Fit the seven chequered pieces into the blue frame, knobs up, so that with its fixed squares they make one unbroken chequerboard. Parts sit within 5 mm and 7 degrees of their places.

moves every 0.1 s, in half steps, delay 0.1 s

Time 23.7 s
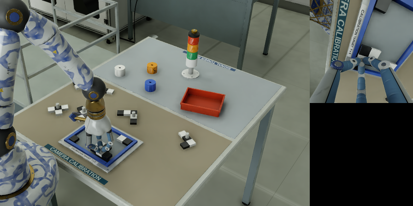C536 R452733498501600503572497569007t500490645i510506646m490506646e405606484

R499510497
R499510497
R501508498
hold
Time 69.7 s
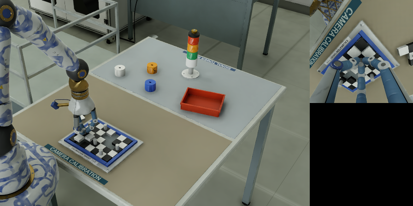C536 R435731519499600498535502594007t500488646i510506646m490506646e394606488

hold
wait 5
R500500500
R499502497501500498500
R499504497
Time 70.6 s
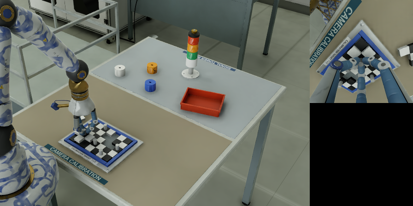C536 R435732519500600498535502594007t500488646i510506646m490506646e395607489

R500506500503500499500
R500508500
R500508500500500500500i474485479m527483477
R500508500
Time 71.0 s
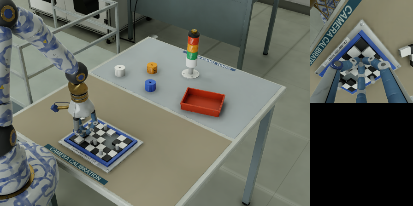C536 R435734519500600499535501594007t500488646i510506646m490506646e395607489

R500508500
R501508498
R501508498
hold
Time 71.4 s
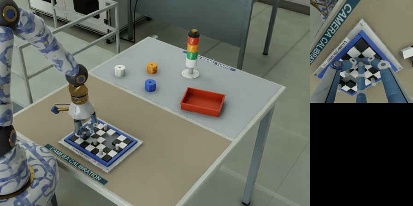C536 R435736519501600499535501594007t500488646i510505646m490506646e396608491

hold
R500500500
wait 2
Rt500512493i484491490m516490489
Rt500501499i498499499m502499499
Rt500499500i501500500m499500500
Rt500499500i501501500m499501500
Rt500499500i501501500m499501500
Rt500498500i502501500m499501500
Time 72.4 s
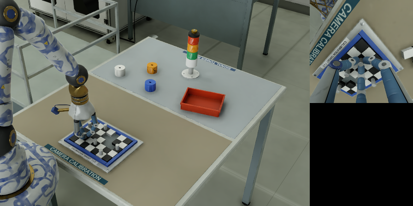C536 R435736519501600499535501594011t500486646i511506647m488506647e396608491

Rt500494500i506503500m495503500
Ri505503500
R500500500t500497500
hold
R500496500t500498500i503502500m497502500
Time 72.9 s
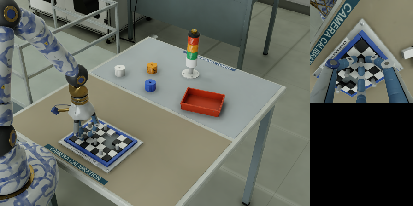C536 R435736519501600499535501594023t500480646i516509647m484509647e396608491

R500490500
R499476506500502500500i502501500
R498460517500504500500
R493456537500510500500
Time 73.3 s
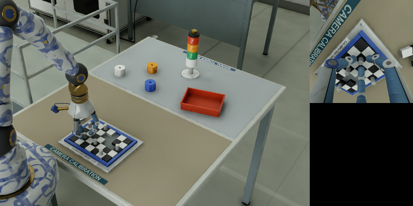C536 R435735519501600499535501594027t500478646i519511647m481511647e395607490

R489470565500516500500
R485484590500524500500e474522543
R482496607503528499500e472534560
R483500609503528499500e475540562
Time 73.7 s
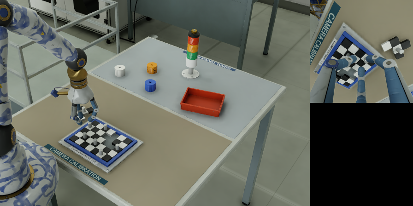C536 R433727532500600498547501588028t500478646i519511647m481511647e390609492

R483502605502528501500e482544558
R485510590502524501500e485542551
R489520565504518500500
R495526538504510500500
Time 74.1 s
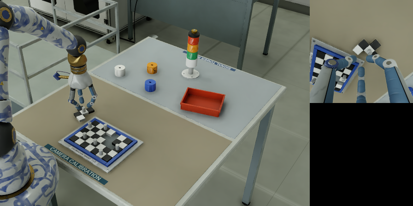C536 R429727554500600498564501577028t500478646i519511647m481511647e385618506

R499522515
R501514503
hold
R500500500500500500500
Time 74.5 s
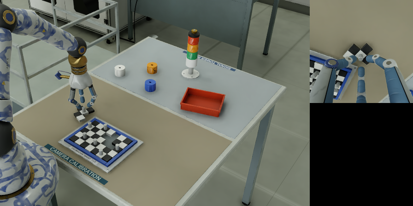C536 R428732560500600500567500574028t500478646i519511647m481511647e386622510

hold
hold
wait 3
R499506497
R499512497t500502500i497499500m503498500
